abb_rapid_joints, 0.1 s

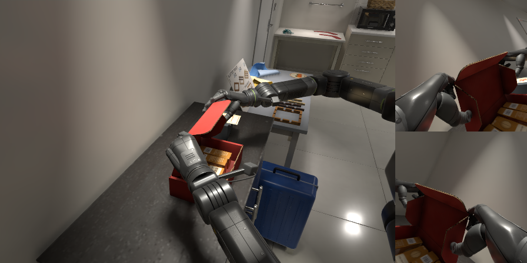R joints 80 52 -84 96 67 0 31, 598 -106 174, 46 64 -61, 59 30 75, 37, tips 16 12 125, 15 83 125, 6 44 74, -10 40 66, -21 39 60. L joints 73 51 -75 96 91 -5 3, 600 106 175, 46 -64 -61, -59 30 -75, 36, tips 16 -12 124, 15 -82 125, 6 -43 74, -10 -40 66, -21 -39 59. Torso joints 378. Base. Camera 368 601 587, 31 -78 -54, -92 -38 2
T_ROB_R: MoveAbsJ [80.1,52.1,-84.4,96.4,66.8,-0.5,30.9], vmax, fine, tool0;
T_ROB_R: g_MoveTo 36.8;
T_ROB_R: Set_thumb [15.9,11.5,124.8];
T_ROB_R: Set_index [14.9,82.9,125.0];
T_ROB_R: Set_middle [6.4,43.7,74.3];
T_ROB_R: Set_ring [-10.1,40.5,66.1];
T_ROB_R: Set_little [-21.2,38.8,59.7];
T_ROB_L: MoveAbsJ [73.4,51.2,-74.6,96.0,90.5,-5.4,3.1], vmax, fine, tool0;
T_ROB_L: g_MoveTo 35.6;
T_ROB_L: Set_thumb [16.2,-12.2,124.0];
T_ROB_L: Set_index [14.8,-82.2,125.5];
T_ROB_L: Set_middle [6.5,-43.3,74.1];
T_ROB_L: Set_ring [-9.6,-40.1,65.7];
T_ROB_L: Set_little [-21.3,-38.9,59.3];
Set_torso [377.8];
Set_base [0.0,0.0,0.0];

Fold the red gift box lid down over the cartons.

T_ROB_R: MoveAbsJ [60.3,51.9,-64.4,100.5,57.8,0.3,22.8], vmax, fine, tool0;
T_ROB_R: Set_thumb [18.5,11.9,125.0];
T_ROB_R: Set_index [14.9,81.7,125.1];
T_ROB_R: Set_middle [6.4,43.7,74.4];
T_ROB_R: Set_ring [-10.1,40.4,65.5];
T_ROB_R: Set_little [-20.9,38.9,59.7];
T_ROB_L: MoveAbsJ [61.5,52.0,-65.7,100.5,72.8,0.5,8.1], vmax, fine, tool0;
T_ROB_L: g_MoveTo 35.3;
T_ROB_L: Set_thumb [19.1,-12.2,124.4];
T_ROB_L: Set_index [14.9,-82.1,125.5];
T_ROB_L: Set_middle [6.4,-43.5,73.5];
T_ROB_L: Set_ring [-9.7,-40.3,65.7];
T_ROB_L: Set_little [-21.0,-38.8,59.3];
Set_base [0.2,-0.1,0.0];
